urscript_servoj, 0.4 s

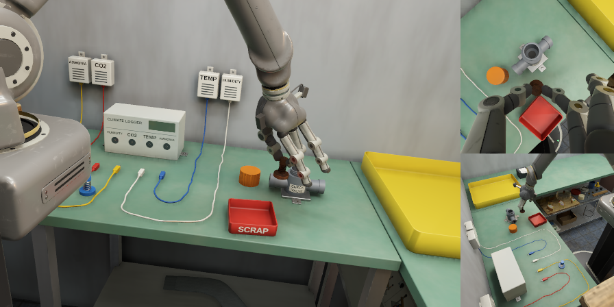R joints 21 38 -23 110 42 20 44, 528 -394 141, 28 -23 -93, -65 -76 0, 15, tips 0 -21 175, 30 100 174, 0 17 177, -30 96 176. Torso joints 885. Base. Camera -341 -361 507, 91 11 -40, 16 -98 10
servoj([0.3701, 0.6634, -0.4025, 1.9243, 0.7379, 0.3554, 0.7763])
rq_move(230)
set_thumb([0.000, -0.021, 0.175])
set_index([0.030, 0.100, 0.174])
set_middle([0.000, 0.017, 0.177])
set_ring([-0.030, 0.096, 0.176])
set_torso([0.885])
set_base([0.000, 0.000, 0.0000])

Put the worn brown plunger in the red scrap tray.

servoj([0.6416, 0.5519, -0.1013, 2.1968, 0.9452, 0.0705, 0.6083])
rq_move(254)
set_thumb([0.000, -0.013, 0.172])
set_index([0.030, 0.099, 0.175])
set_middle([0.000, 0.003, 0.172])
